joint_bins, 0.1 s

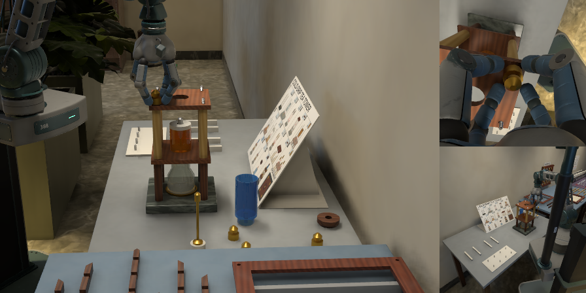R joints 36 -52 15 90 1 75 -166, 568 6 1037, 0 0 -100, -100 -2 0, 38, tips 0 -29 157, 29 0 158, 0 29 157, -29 0 157. Torso joints 583. Base. Camera 1479 -1173 1459, -49 80 -35, 85 52 0

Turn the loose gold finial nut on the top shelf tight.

128 128 128 128 128 128 128 61 128 128 128 128 128 128 128 128 128 128 128 128 128 128 128 128
